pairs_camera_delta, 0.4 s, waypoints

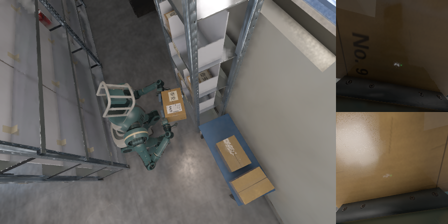R -46 11 1463, -27 -87 41, 17 37 91, 79. L -64 -88 1507, 5 92 -38, -17 -37 -92, 81. Base. Camera 1619, -19 -37 -91

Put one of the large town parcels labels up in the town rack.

R: position x=-31 y=-111 z=-51 rotation rx=-1.9 ry=-3.8 rz=-11.3 | L: position x=-40 y=-85 z=-58 rotation rx=-1.3 ry=-1.6 rz=-6.3 | base forward=+0 left=+0 turn_left=+0.0
